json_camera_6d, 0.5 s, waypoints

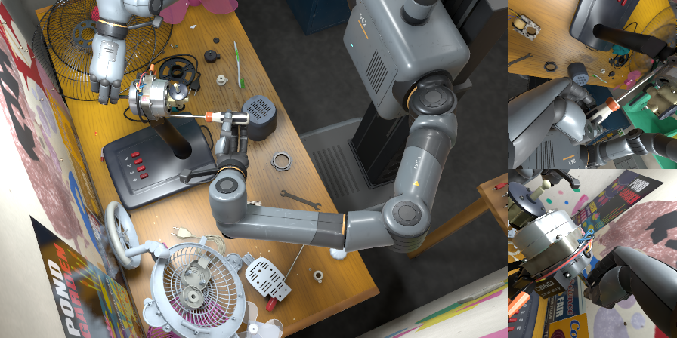R -318 -163 1119, -29 54 79, -2 82 -57, 1, tips 17 37 123, 24 54 124, 6 54 124, -14 43 56. L -56 -111 1126, 5 -98 20, -2 -21 -98, 21, tips 17 -28 123, 25 -65 125, 6 -65 125, -14 -65 121. Base. Camera 1384, 4 -38 -93
{"right": {"position": [-0.318, -0.163, 1.119], "rotation": [0.958, 0.179, 0.225, -0.019, 0.820, -0.572], "gripper": 0.001, "thumb": [0.017, 0.037, 0.123], "index": [0.024, 0.054, 0.124], "middle": [0.006, 0.054, 0.124], "ring": [-0.014, 0.043, 0.056]}, "left": {"position": [-0.056, -0.111, 1.126], "rotation": [-0.999, -0.041, 0.030, -0.021, -0.206, -0.978], "gripper": 0.021, "thumb": [0.017, -0.028, 0.123], "index": [0.025, -0.065, 0.125], "middle": [0.006, -0.065, 0.125], "ring": [-0.014, -0.065, 0.121]}, "base": [0.000, 0.000, 0.000]}

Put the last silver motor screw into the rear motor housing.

{"right": {"position": [-0.318, -0.163, 1.118], "rotation": [0.958, 0.180, 0.222, -0.022, 0.820, -0.572], "gripper": 0.000, "thumb": [0.022, 0.068, 0.108], "index": [0.024, 0.044, 0.120], "middle": [0.006, 0.037, 0.114], "ring": [-0.013, 0.043, 0.056]}, "left": {"position": [-0.058, -0.110, 1.126], "rotation": [-0.999, -0.034, 0.020, -0.018, -0.062, -0.998], "gripper": 0.006, "thumb": [0.024, -0.070, 0.102], "index": [0.023, -0.041, 0.115], "middle": [0.006, -0.054, 0.121], "ring": [-0.015, -0.060, 0.119]}, "base": [0.000, 0.000, 0.000]}
